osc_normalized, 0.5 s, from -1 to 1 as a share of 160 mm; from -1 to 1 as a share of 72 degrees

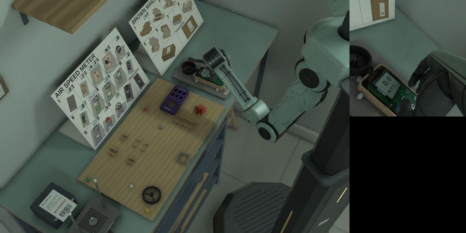R 564 33 836, 0 0 -100, 64 -77 0, 16, tips 22 31 129, 23 81 131, 8 52 89, -14 49 80. Base. Camera -491 779 2288, 52 -27 -81, -47 -88 -1

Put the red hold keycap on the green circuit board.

[0.012, 0.553, 0.022, -0.002, 0.000, 0.199, 0.96, 0.003, 0.044, -0.015, 0.007, -0.049, -0.015, 0.000, 0.000, -0.010, 0.000, 0.000, 0.000, 0.000, 0.000, 0.000]
